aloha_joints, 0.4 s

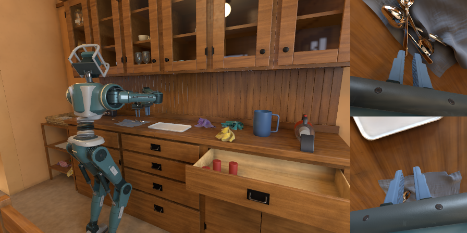R joints 84 30 -80 92 -95 97 149, 487 -114 290, 0 0 -100, -100 -4 0, 18. L joints 94 16 -106 65 100 -79 93, 567 95 240, 0 0 -100, -71 70 0, 15. Torso joints 437. Base. Camera -770 -1289 599, 80 56 -20, 57 -82 -3
[1.645, 0.287, -1.845, 1.142, 1.741, -1.371, 1.621, 0.13, 1.464, 0.524, -1.389, 1.612, -1.658, 1.699, 2.602, 0.16, 0.437, 0.000, 0.000, 0.000]

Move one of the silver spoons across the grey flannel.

[1.613, 0.250, -1.846, 1.088, 1.728, -1.350, 1.765, 0.13, 1.463, 0.531, -1.388, 1.617, -1.657, 1.699, 2.599, 0.16, 0.437, 0.000, 0.000, 0.000]
